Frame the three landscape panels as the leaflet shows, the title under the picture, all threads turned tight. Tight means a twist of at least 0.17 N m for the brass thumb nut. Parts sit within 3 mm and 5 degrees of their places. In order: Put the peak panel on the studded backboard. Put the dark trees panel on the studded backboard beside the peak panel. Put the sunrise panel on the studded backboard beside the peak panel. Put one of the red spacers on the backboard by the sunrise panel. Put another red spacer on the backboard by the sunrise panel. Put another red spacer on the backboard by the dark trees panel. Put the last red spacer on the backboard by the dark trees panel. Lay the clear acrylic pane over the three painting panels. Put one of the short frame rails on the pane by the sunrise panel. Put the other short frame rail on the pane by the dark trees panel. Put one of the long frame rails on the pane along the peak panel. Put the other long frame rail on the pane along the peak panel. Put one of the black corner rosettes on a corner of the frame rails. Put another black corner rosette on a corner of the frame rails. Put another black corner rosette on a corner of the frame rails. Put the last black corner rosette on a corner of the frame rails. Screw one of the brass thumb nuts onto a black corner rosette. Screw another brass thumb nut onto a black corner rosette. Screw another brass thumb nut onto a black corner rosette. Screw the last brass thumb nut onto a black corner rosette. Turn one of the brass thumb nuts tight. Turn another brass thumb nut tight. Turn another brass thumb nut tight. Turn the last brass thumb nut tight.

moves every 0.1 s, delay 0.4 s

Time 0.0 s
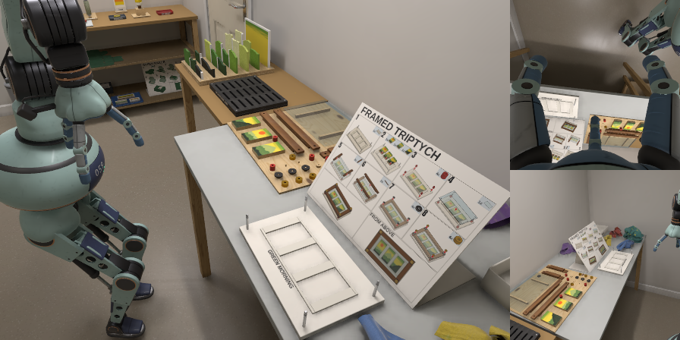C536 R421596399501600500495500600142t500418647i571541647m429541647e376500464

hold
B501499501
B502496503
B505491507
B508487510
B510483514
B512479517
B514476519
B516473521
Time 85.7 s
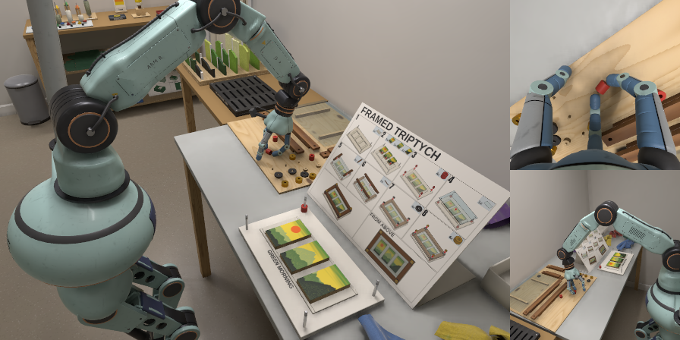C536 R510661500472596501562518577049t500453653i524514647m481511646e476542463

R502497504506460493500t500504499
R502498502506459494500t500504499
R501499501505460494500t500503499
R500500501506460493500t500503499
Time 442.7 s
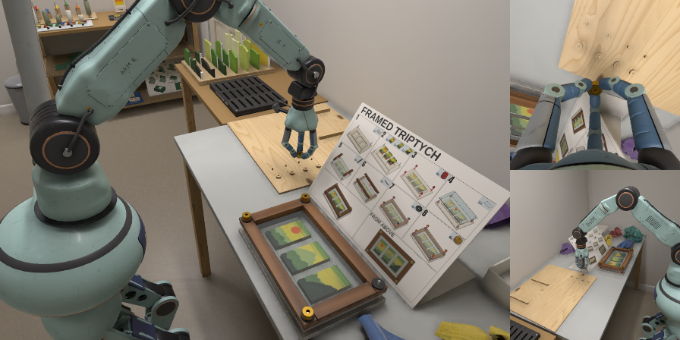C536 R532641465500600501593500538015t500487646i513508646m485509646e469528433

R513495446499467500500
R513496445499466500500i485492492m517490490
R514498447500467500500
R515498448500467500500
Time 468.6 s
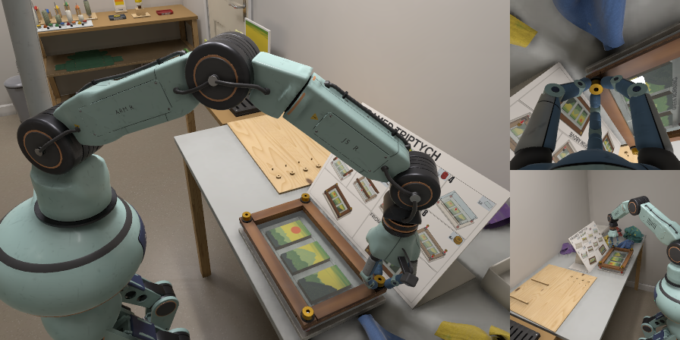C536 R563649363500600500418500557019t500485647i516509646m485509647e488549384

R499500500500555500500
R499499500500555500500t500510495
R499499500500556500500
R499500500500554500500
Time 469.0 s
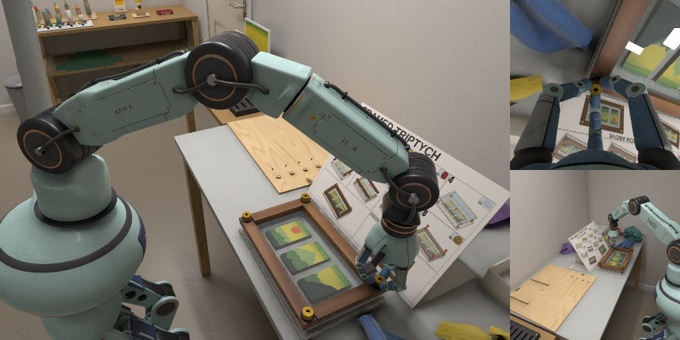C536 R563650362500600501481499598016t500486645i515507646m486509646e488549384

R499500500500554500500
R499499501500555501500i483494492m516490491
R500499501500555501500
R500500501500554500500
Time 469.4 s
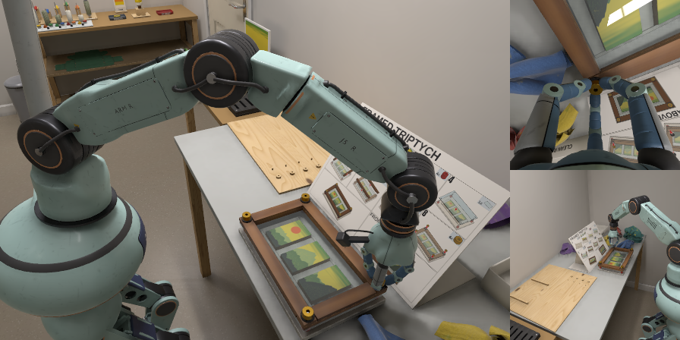C536 R562650362501600500561499579016t500486645i515507646m486508646e488548384

R500500501500554500500
R500500501500556500500
R500500501500555500500
R500499501500555500500
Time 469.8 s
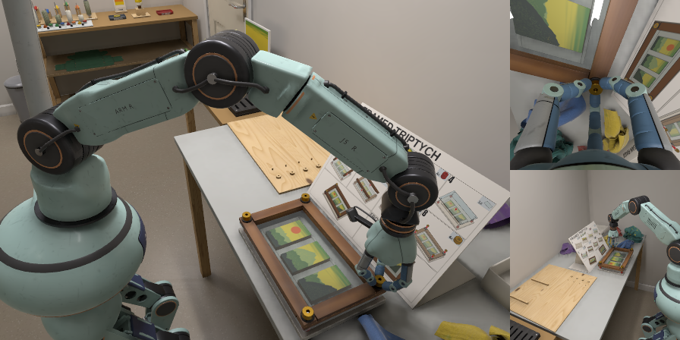C536 R562650363500600500600500509016t500486645i514508646m486508646e488549384

R500500500500555500500
R500500500500555500500
R500500501500555500500
R501500500500555500500
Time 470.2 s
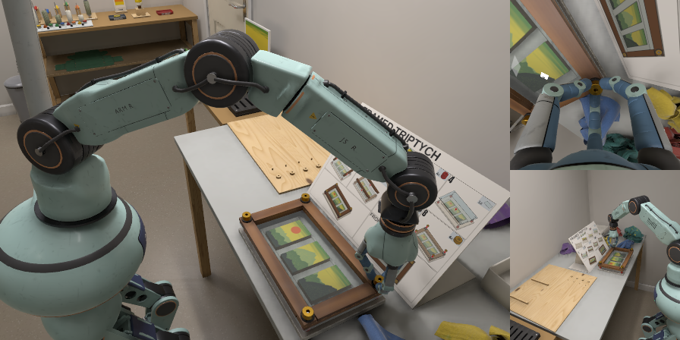C536 R562650363500600501573500432016t500486645i514508646m485508646e488548384

R501500500500555500500
R501500500500555500500
R501500500500555500500
R500500500500555500500
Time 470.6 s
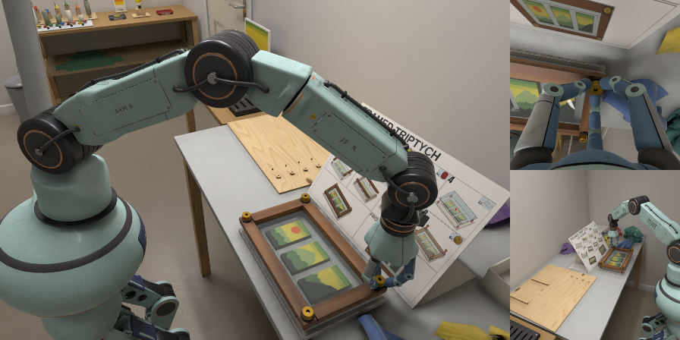C536 R563650363500600501500501400016t500486645i514508646m485508646e488549384

R500500500500555500500
R501500500500554500500
R500500500500551500500
R500500500500532500500
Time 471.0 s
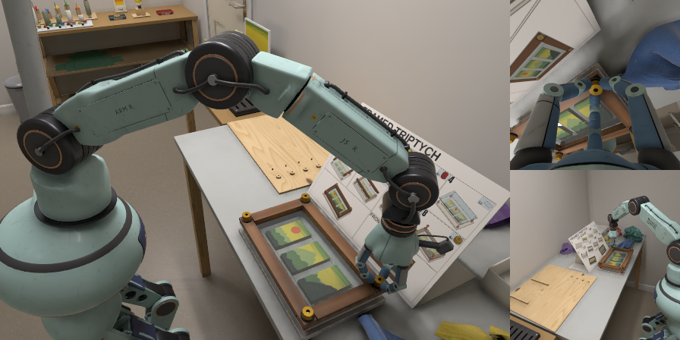C536 R563650363500600501425501434016t500486645i514508646m485508646e488549384

R501500500500511500500
hold
hold
R500500501500498500500t500508496i488495494m513493493
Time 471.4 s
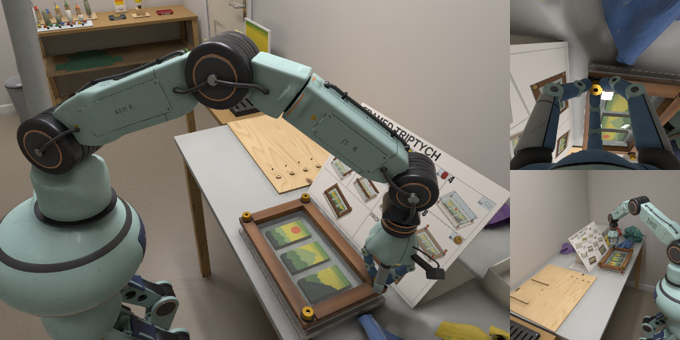C536 R563650363500600501400500503016t500486645i514508646m485508646e488549384

Rt500503499i496498498m505497498
Rt500499500i501501500m499501500
R500500500500495500500t500497500i502501500m497502500
R500500501500475500500t500496500i503502500m496502500
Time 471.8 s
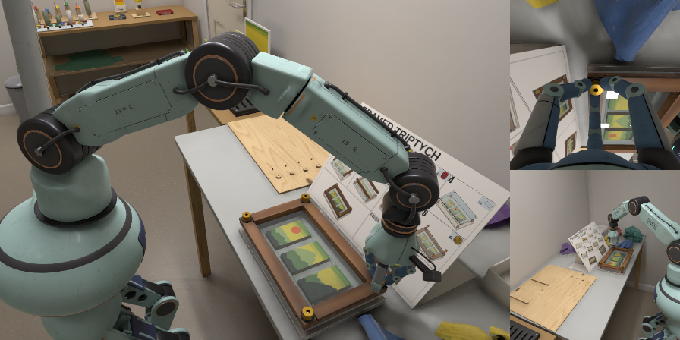C536 R563650363500600501400500507016t500486645i514508646m485508646e488549384

R500500501500455500500
R500500501500445500500
R500500500500442500500t500498500
R499500500500441500500
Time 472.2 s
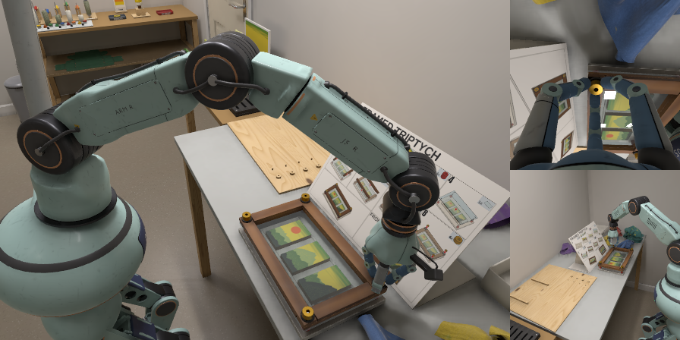C536 R563650363500600500400500498021t500483646i516510647m483509647e488549384

R499500500500442500500t500498501i501500500
R499500501500442500500
R499500500501441500500
R499500500501442500500t500499500
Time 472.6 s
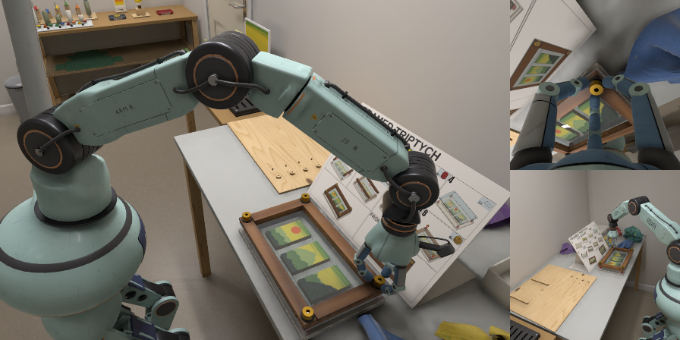C536 R563650363500600500434500425026t500480646i518511647m481511647e488549384

R499500499500442500500
R499500500500441500500
R500500500500442500500
R500500499500441500500
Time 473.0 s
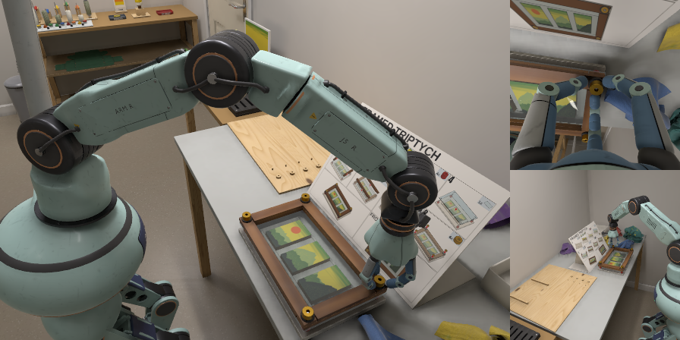C536 R563650363500600501516501401028t500479647i519511647m481511647e488549384

R500500499500442500500
R500500499500441500500
R500500499500441500500
R500500499500442500500
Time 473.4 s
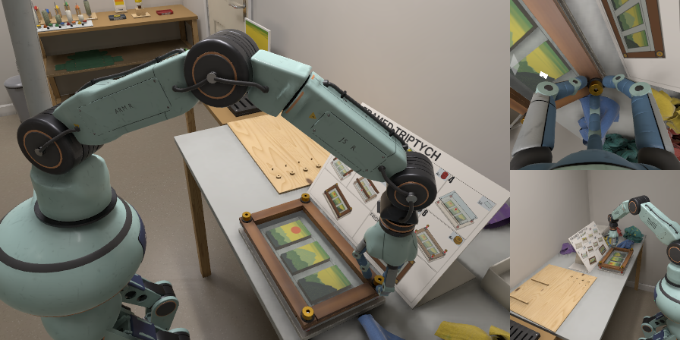C536 R562650363500600500587500451028t500478647i519511647m481511647e488548384

R500500499500442500500
R501500499500441500500
R501500499500440500500
R501500500500442500500
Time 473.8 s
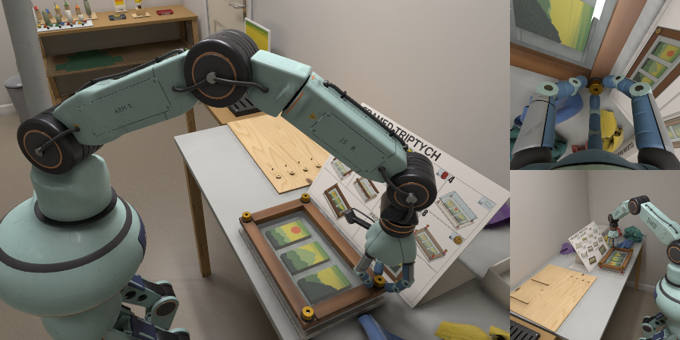C536 R562650363500600500593500536028t500478647i519511647m481511647e488548384

R501500500500442500500
R501500500500442500500
R501500500500442500500
R500500501500442500500
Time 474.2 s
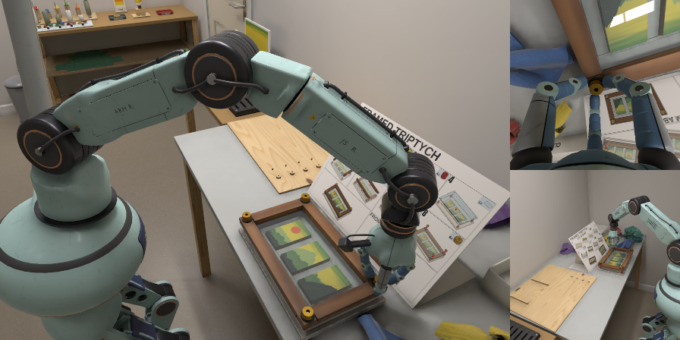C536 R563650362500600501530499595028t500478647i519511647m481511647e488549384

R500500501500446500500
R501500501500466500500
R500501500500488500500
hold
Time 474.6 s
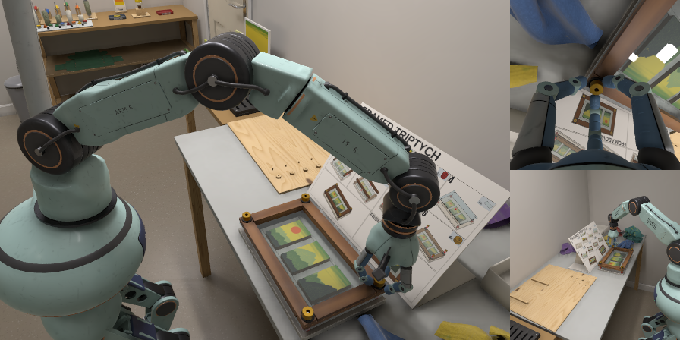C536 R563650362500600501445500584028t500478647i519511647m481511647e488549384

hold
Rt500505500i496498500m505498500
hold
Rt500505500i496498500m505497500
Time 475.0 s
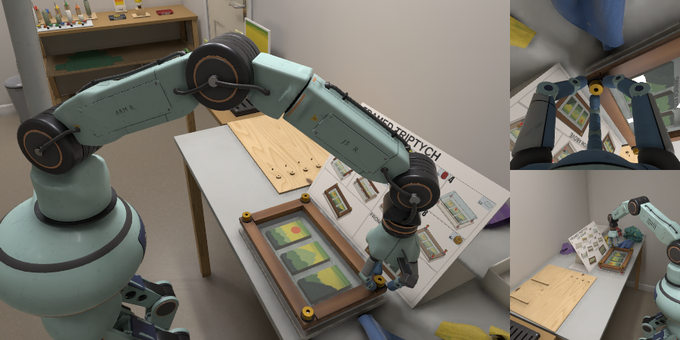C536 R563650362500600500416500554028t500478647i519511647m481511647e488550384

Rt500505500i495497500m505497500
Rt500505500i495497500m501500500
R500500500500504500500t500503498i495497497m505497497
R500500500500521500500t500509495i487493492m514492492
R500501500500538500500t500514492i482490488m520488488
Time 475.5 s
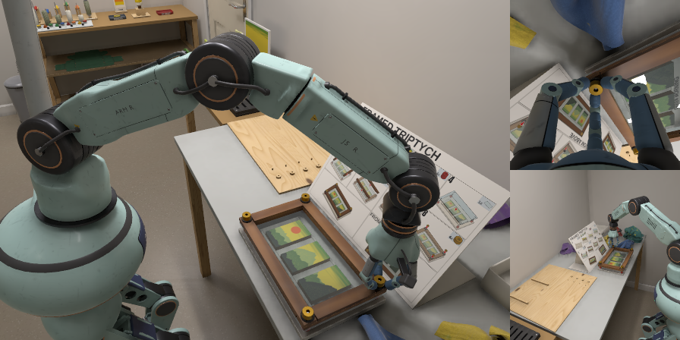C536 R563650362500600500416500555020t500483647i516509647m484509647e488549384

R500500499500547500500t500513493m518489489
R499500499500549500500t500514493i480491488m519488488
R499500500500548500500t500516492i478490487m521487486
R499500500500549500500t500518490i476489484m524485483
